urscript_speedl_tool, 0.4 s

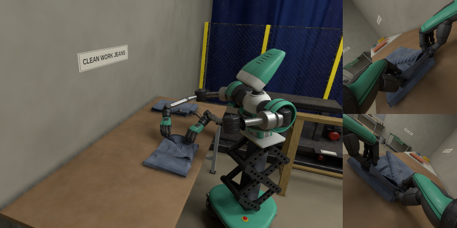R 12 776 1440, 9 95 -31, -10 -30 -95, 0, tips 19 49 121, 23 60 127, 4 53 124, -12 51 122, -28 52 109. L 147 773 1385, -30 94 -14, 64 31 70, 0, tips 19 -51 120, 22 -63 127, 4 -53 124, -12 -52 122, -27 -53 109. Base. Camera 1620, 1 39 92, 100 -4 0

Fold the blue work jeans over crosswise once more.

speedl(in_tool([0.004, -0.016, 0.000, 0.23, 0.01, 0.04]), a=5) # right
rq_move(235) # right
set_thumb([-0.006, -0.068, 0.019]) # right
set_index([0.002, 0.048, 0.010]) # right
set_middle([-0.001, 0.024, 0.008]) # right
set_ring([-0.001, 0.029, 0.000]) # right
set_little([0.000, 0.026, 0.000]) # right
speedl(in_tool([0.006, 0.016, 0.002, -0.24, -0.01, -0.03]), a=5) # left
rq_move(225) # left
set_thumb([-0.006, 0.069, 0.017]) # left
set_index([0.002, -0.044, 0.009]) # left
set_middle([-0.002, -0.031, 0.006]) # left
set_ring([0.000, -0.019, -0.003]) # left
set_little([0.002, -0.021, 0.000]) # left
set_base([0.000, 0.000, 0.000])
